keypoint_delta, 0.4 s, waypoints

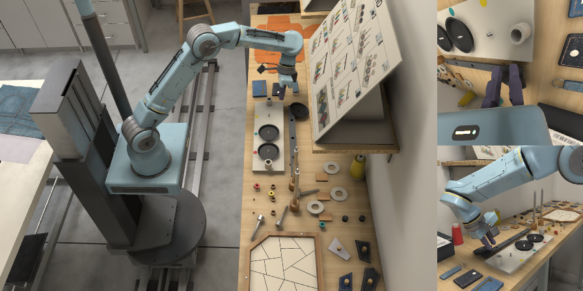R 130 1098 1140, -20 90 -39, 0 40 92, 14. Base. Camera 1169, -8 77 64, 100 10 0

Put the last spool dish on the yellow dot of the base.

R562516511507498495486495493 B500500500
